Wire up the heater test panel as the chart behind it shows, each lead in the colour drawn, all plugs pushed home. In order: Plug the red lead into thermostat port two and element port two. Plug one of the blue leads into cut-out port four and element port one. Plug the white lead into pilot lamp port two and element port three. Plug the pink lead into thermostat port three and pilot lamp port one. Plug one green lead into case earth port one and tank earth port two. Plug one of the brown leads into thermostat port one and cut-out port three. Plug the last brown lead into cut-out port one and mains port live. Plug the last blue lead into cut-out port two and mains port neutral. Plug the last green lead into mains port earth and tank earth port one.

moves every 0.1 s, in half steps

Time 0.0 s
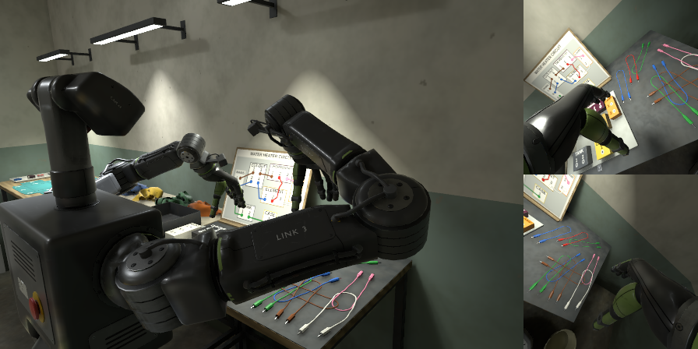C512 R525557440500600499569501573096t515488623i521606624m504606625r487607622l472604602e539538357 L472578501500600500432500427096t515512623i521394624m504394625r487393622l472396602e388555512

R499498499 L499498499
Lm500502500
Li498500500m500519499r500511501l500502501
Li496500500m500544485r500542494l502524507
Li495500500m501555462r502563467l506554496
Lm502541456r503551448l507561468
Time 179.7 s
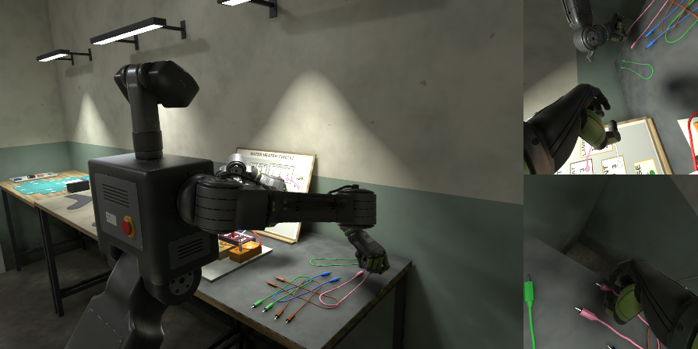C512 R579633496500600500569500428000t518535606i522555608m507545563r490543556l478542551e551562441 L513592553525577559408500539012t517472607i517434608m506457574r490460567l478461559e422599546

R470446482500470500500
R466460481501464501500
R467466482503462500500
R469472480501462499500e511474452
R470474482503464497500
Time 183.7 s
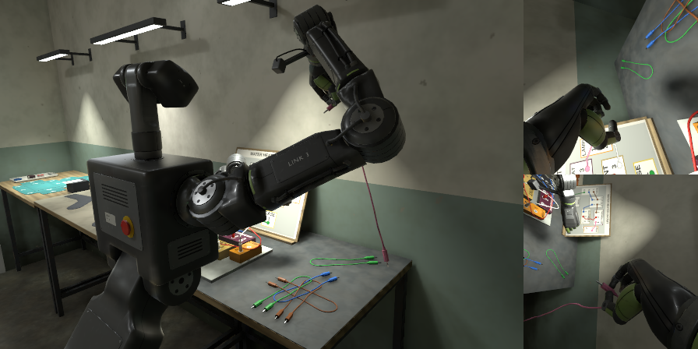C512 R547502475556582510482500598001t519535606i519555608m507545563r490543556l478542551e545513395 L512592552525577559408500539012t517472607i517434608m506457574r490460567l478461559e422599546

R496424501501470487500e492476517
R496432501504470490500t499511495e493480516
R497438500503470491500e493482516
R497448500501476493500
R494462500503482494500
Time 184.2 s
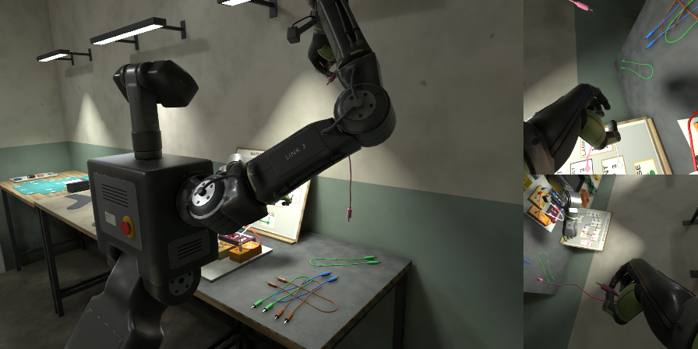C512 R547486476557577527457501590001t518535606i519555608m507545563r490543556l478542551e543507400 L513592552525577559408500539012t517472607i517434608m506457574r490460567l478461559e422599546

R496478499503488497500
R497490500
hold
hold
hold
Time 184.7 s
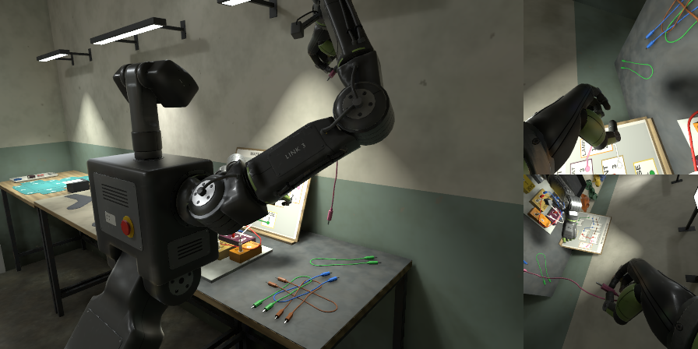C512 R547484477557577529454500589001t518535606i519555608m507545563r490543556l478542551e542507401 L512592552525577559408500539012t517472607i517434608m506457574r490460567l478461559e422599546

hold
hold
R494498500
hold
hold
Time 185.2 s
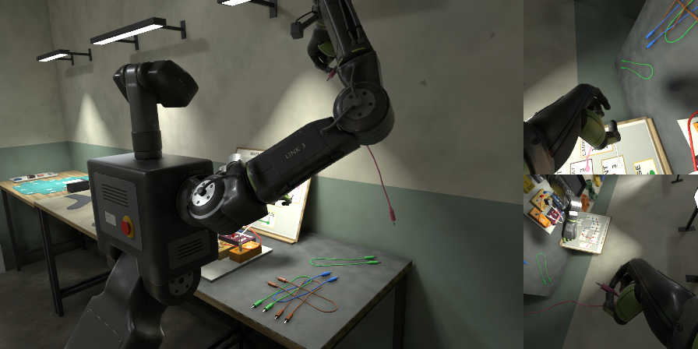C512 R547484477557577529454500589001t518535606i519555608m507545563r490543556l478542551e542507401 L512592552525577559408500539012t517472607i517434608m506457574r490460567l478461559e422599546

hold
hold
hold
hold
hold
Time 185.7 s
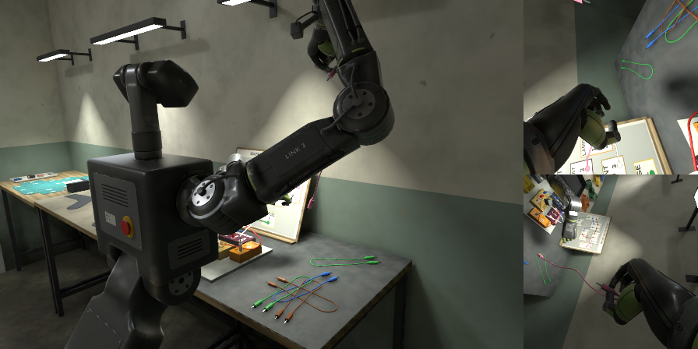C512 R547484477557577529454500589001t518535606i519555608m507545563r490543556l478542551e542507401 L512592552525577559408500539012t517472607i517434608m506457574r490460567l478461559e422599546

hold
hold
hold
hold
hold
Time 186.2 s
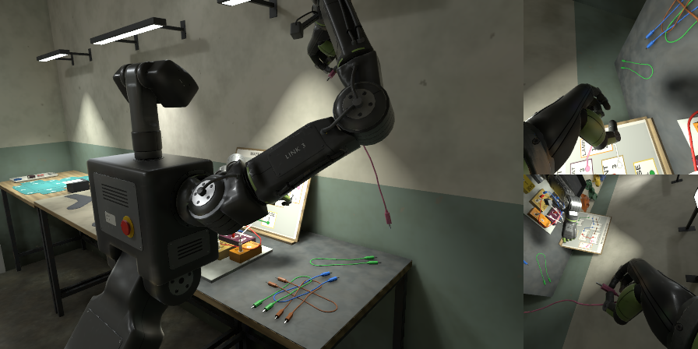C512 R547484477557577529454500589001t518535606i519555608m507545563r490543556l478542551e542507401 L512592552525577559408500539012t517472607i517434608m506457574r490460567l478461559e422599546

hold
hold
hold
hold
hold
